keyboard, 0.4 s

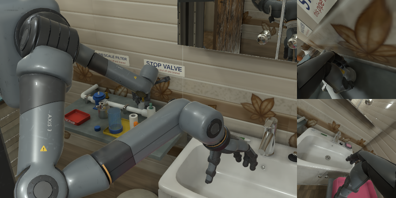R 173 604 716, 0 100 1, 82 0 57, 96, tips 17 -13 122, 29 106 123, 6 107 125, -18 107 121. L -60 796 1411, 0 100 1, 45 1 -89, 38, tips 17 -19 124, 26 -74 125, 6 -73 124, -14 -43 56. Base. Camera 819, -2 48 88, 100 5 0

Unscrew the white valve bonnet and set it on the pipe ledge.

L> f4 x15 thumb -1 4 1 index 0 -2 0 middle 0 -3 1
